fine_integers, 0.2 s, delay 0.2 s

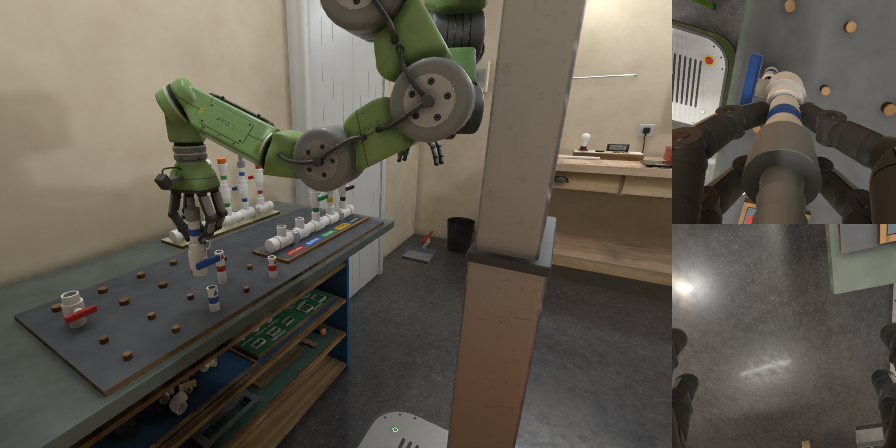R 262 -542 248, 0 -1 -100, 99 -16 0, 126, tips 18 -74 147, 18 74 147, -18 74 147, -18 -74 147. L 436 259 183, 1 0 -100, 97 26 1, 16, tips 19 16 146, 18 -16 146, -18 -7 142, -18 6 143. Base. Camera -162 664 417, 52 -80 -31, -84 -54 -2
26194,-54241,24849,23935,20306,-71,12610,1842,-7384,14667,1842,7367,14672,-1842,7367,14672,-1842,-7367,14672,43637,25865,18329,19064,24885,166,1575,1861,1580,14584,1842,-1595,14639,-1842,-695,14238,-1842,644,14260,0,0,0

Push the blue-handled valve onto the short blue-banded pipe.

26126,-54278,24849,23935,20307,-66,12610,1842,-7381,14669,1842,7362,14675,-1842,7362,14675,-1842,-7362,14675,38698,23801,17604,19171,24937,-60,103,1861,679,14230,1842,-409,14151,-1842,-439,14136,-1842,385,14156,-9,9,2
